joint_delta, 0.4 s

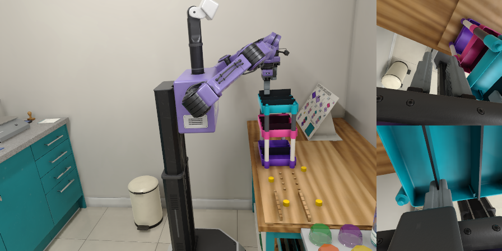R joints 126 -16 76 68 -18 -100 108, 388 183 1176, 0 0 -100, 0 -100 0, 2. L joints 115 74 91 106 -18 -144 -74, 440 360 1218, 0 -1 -100, 24 -97 1, 25. Torso joints 836. Base. Camera 232 -1342 1550, -17 93 -33, 98 15 -9

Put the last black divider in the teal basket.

R479502495520466528500498 L502500500500502498501500 B500500500
